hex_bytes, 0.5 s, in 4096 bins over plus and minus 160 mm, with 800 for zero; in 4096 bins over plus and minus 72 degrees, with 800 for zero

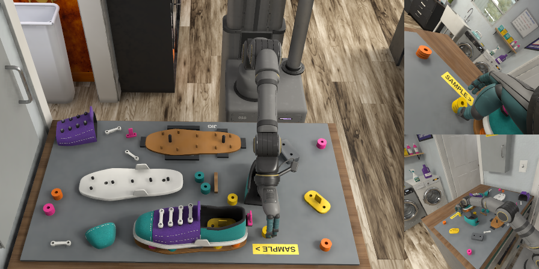R 188 1085 645, 0 98 -18, 0 -18 -98, 42, tips 13 12 104, 18 67 105, 4 67 105. Base. Camera 1997, 1 75 67, 100 -1 0

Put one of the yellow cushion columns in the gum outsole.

7E57BC9248008027F28E17FF82E7FE8007CC7FB8017C7804800800800
